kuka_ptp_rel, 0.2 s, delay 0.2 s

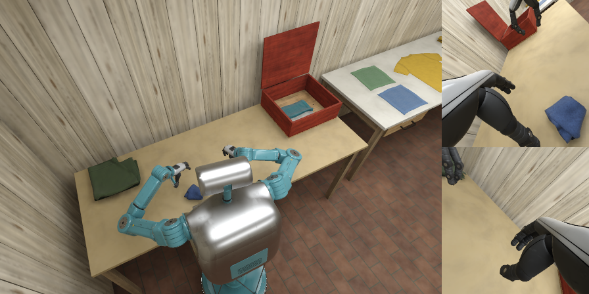R joints 54 51 -47 144 36 -95 61, 427 -180 1031, 16 3 -99, 98 13 17, 44, tips 15 17 124, 21 76 125, 4 77 125. L joints 55 42 -46 122 64 -73 7, 448 100 1001, 6 -8 -100, -56 82 -10, 96, tips 15 12 123, 21 -106 124, 4 -107 125. Torso joints 320. Base. Camera -406 204 2299, 57 -23 -78, -42 -91 -4

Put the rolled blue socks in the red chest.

R: PTP_REL {A1 0.03, A2 -0.05, A3 -0.03, A4 -0.03, A5 -0.02, A6 -0.04, A7 0.00}
R: GRIP(44.3)
L: PTP_REL {A1 -1.78, A2 -1.36, A3 -2.08, A4 0.16, A5 -3.48, A6 0.20, A7 1.63}
L: GRIP(95.8)
